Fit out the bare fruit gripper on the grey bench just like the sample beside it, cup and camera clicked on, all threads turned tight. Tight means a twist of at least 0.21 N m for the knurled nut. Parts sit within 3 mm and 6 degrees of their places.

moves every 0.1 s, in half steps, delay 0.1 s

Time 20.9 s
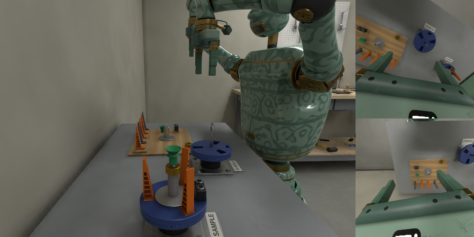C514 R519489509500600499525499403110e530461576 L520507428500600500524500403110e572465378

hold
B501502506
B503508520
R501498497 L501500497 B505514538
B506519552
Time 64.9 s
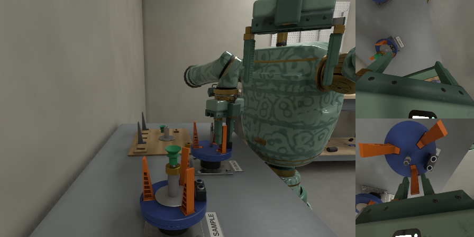C514 R532554402500600500584500554032e516509472 L543507341500600500582500443110e613472347

R497414507500486500510
R487416524500476500500
R472434547500468500500
R457474573500466500500
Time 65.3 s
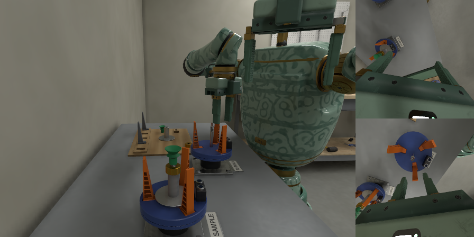C514 R529538406500600499575501566042e513498476 L543507341500600500582500443110e613472347

R448508588502464499500
R443528595502464499500
R443532595502464499500
R444532597500464500500
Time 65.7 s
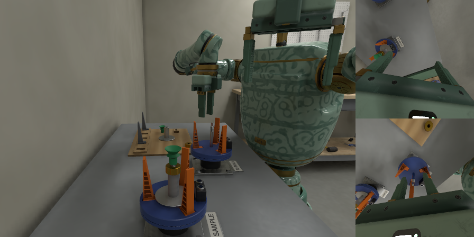C514 R518542425500600499555501583042e502500495 L543507341500600500582500443110e613472347

R444532597500464500500
R444532597502464499500
R443532595503464501500e484516596
R445532594503464501500
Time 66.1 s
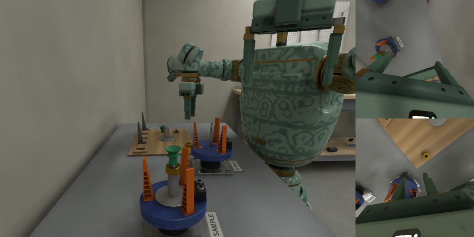C514 R506548445500600499531501595042e497503516 L543507341500600500582500443110e613472347

R446532596502466499500
R443530595500466500500
R445530594500466500500
R449528589501466502500
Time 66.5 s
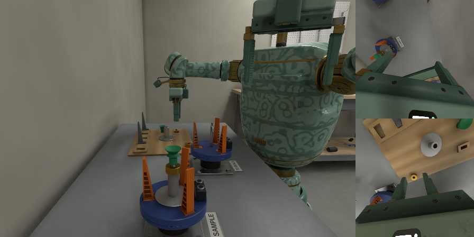C514 R493556467500600499503501600042e497505537 L543507341500600500582500443110e613472347

R452528583503468501500
R461530563502474499500
R475534543500480500500
R488532523500488500500
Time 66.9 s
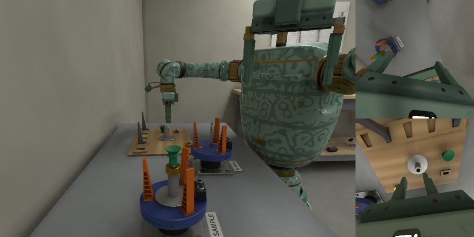C514 R486562478501600500487501599042e501506549 L543507341500600500582500443110e613472347

R496522509501494502500
R498510501
hold
R500500500500500500500
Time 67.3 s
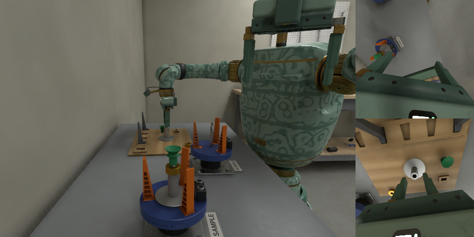C514 R485565480500600500484500599042e501508550 L543507341500600500582500443110e612472347

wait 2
R501516502
R501532502
R501546502
R500548500
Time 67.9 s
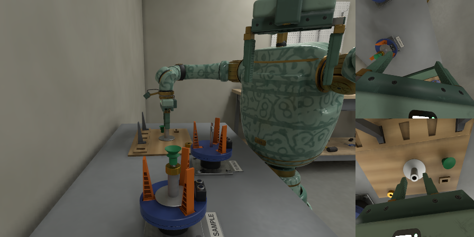C514 R485569480500600500484500599042e501511550 L543507341500600500582500443110e612472347

R501538502
R501524502
R501510502
R502502499
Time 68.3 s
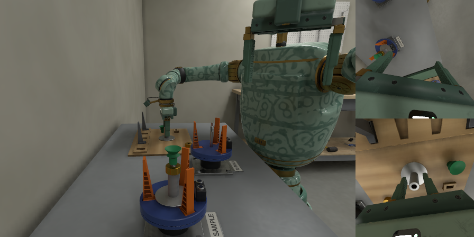C514 R485577480500600500484500599042e501514550 L543507341500600500582500443110e612472347

hold
R502498499500500500460
R501500502500500500460
R501500502500500500476
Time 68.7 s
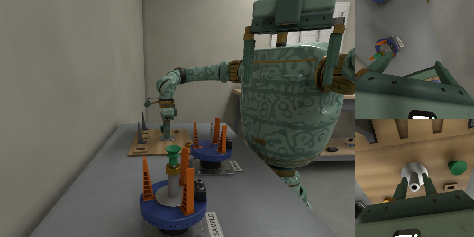C514 R485577480500600500484500599021e501514550 L543507341500600500582500443110e612472347

hold
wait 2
R500484500500498500500
R502468496500494500500
R515450482500484500500
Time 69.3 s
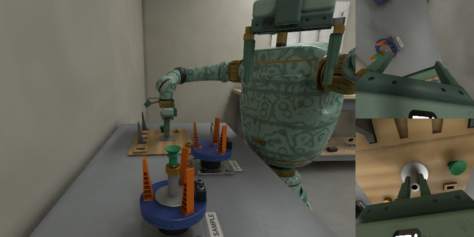C514 R485575480500600500483500599021e501512550 L543507341500600500582500443110e612472347

R532442464500474500500
R544440450500468500500
R550444439500464500500
R552446436500462500500
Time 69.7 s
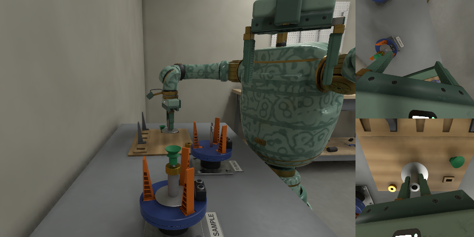C514 R492563471500600500465500594021e498506542 L543507341500600500582500443110e612472347

R553446437499462498500
R553444437499464498500
R553444437499464498500
R553446437500462500500
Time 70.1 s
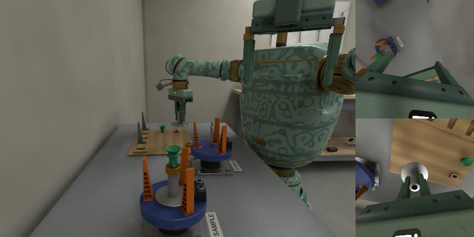C514 R503552458500600500441500581021e497499528 L543507341500600500582500443110e612472347

R552446436500462500500
R553444437500462500500
R553444437497464499500
R553446437497464499500
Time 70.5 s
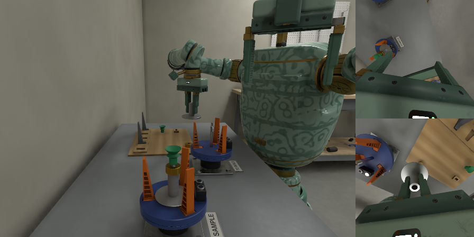C514 R515539443500600500419500559021e499491513 L543507341500600500582500443110e612472347

R551448438500464500500
R550456439500462500500
R546470444498464501500
R534498460497470499500
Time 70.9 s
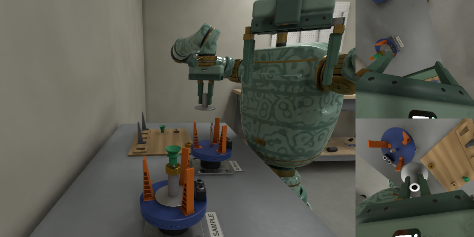C514 R524531431500600501407500538021e504484498 L543507341500600500582500443110e612472347

R520522476499476498500
R510530489499486498500
R505522497500492500500
R503510501
